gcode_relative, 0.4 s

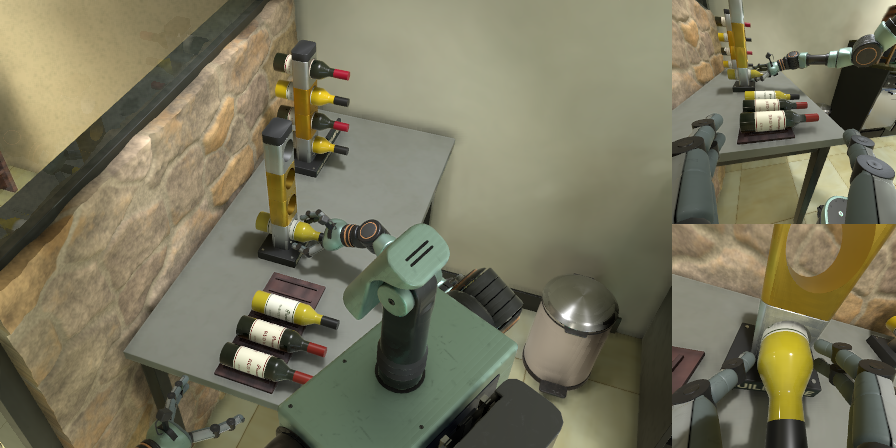R 721 -398 74, 88 27 -38, 41 -85 34, 64, tips 0 -41 145, 12 41 147, -12 40 147. L 442 107 134, 19 -96 -19, -98 -20 1, 126, tips 0 75 145, 12 -74 147, -12 -74 147. Base. Camera -246 413 1327, 51 -50 -70, -70 -72 0

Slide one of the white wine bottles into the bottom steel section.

T1 G91 G1 X-6.9 Y-3.2 Z-5.6 A0.4 B-1.4 C0.0 S64.4
